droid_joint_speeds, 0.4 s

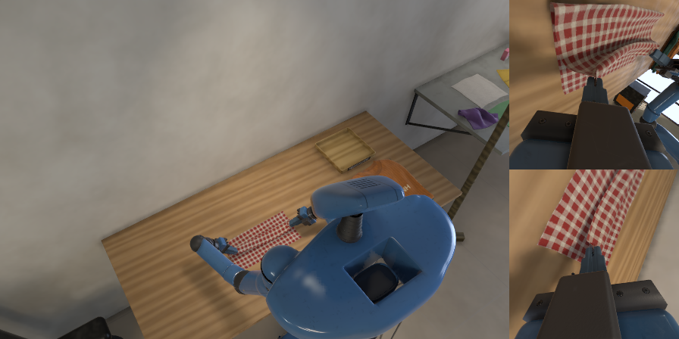R joints 12 -1 95 42 -77 -155, 512 -159 865, 40 58 -70, 48 52 71, 2. L joints 13 26 59 41 -106 -16, 534 173 873, -19 -69 -70, -5 -71 71, 2. Torso joints 737. Base. Camera -433 598 2741, 55 -32 -77, -54 -84 -3

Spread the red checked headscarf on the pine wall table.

[0.01, -0.14, 0.01, -0.01, 0.08, -0.26, 0.95, 0.00, -0.17, 0.09, -0.10, 0.00, -0.43, 0.94, 0.000, 0.000, 0.000, 0.000]
